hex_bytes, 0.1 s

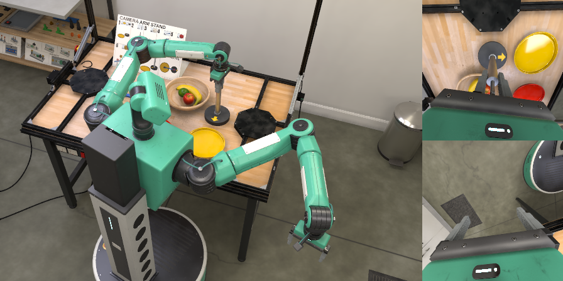R 381 1399 730, 0 100 0, -84 0 55, 110. L 88 1388 1548, 0 100 0, -49 0 -87, 24. Base. Camera 1584, 3 75 66, 100 -4 0

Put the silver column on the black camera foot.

8008008008008008000008008008007FA800A64FFF800800800
